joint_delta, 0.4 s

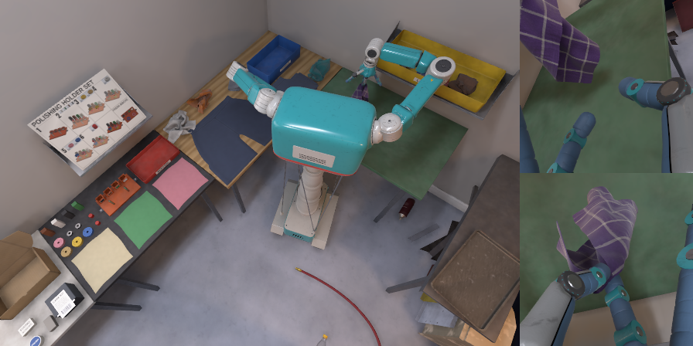R joints 99 51 -76 112 107 -88 73, 386 -127 1192, 0 0 -100, 99 13 0, 0, tips 0 -5 125, 83 0 119, 0 6 128, -85 0 118. L joints 57 64 -105 120 -141 -19 -72, 294 101 982, 5 -95 -32, -99 -10 13, 32, tips 0 23 123, 95 0 109, 0 -23 124, -95 0 110. Torso joints 578. Base. Camera -792 -85 2350, 40 22 -89, 35 -93 -8

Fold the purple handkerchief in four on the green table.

Rt500521487i502500498m500468479r500500500 L500500500500500500500501t500500500i501500499m500500500r499500499 B500500500
